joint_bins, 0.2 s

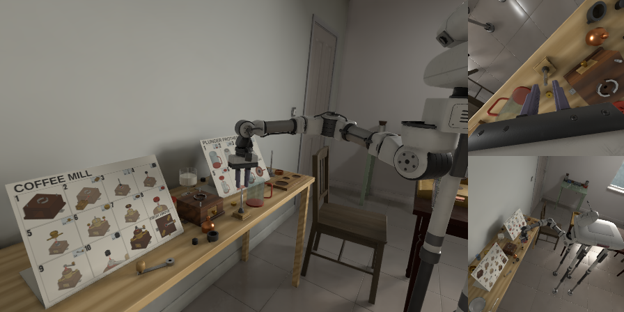R joints 48 99 -94 90 -80 86 -97, 799 -25 139, 0 1 -100, 67 74 1, 26. Torso joints 642. Base. Camera 446 849 490, 40 -88 -24, -91 -42 3

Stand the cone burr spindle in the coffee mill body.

128 123 123 129 123 123 129 60 128 128 128 128
